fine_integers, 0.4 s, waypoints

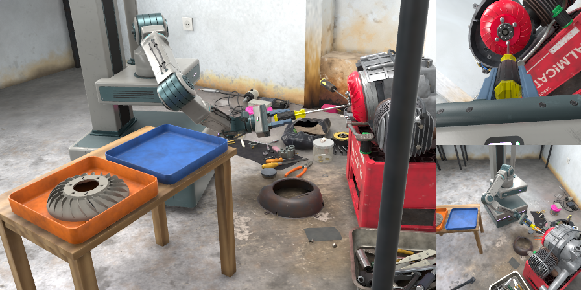R 562 -14 333, 97 13 18, 22 -71 -67, 31. Base. Camera 746 -1589 952, -25 87 -42, 97 25 -6
56236,-1395,33306,-15962,5038,-18216,3078,0,0,0

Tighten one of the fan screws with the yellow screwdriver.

56371,-1314,33394,-10660,10145,-11214,2106,-1,0,0
